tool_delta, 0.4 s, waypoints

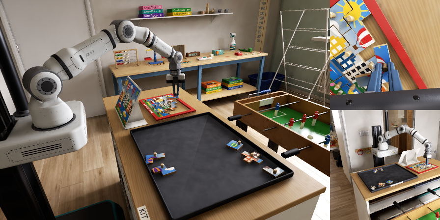R 47 457 1215, 0 100 -1, 100 0 -7, 10. Base. Camera 536, -2 42 91, 100 5 0

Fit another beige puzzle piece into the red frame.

R553488512500501461490
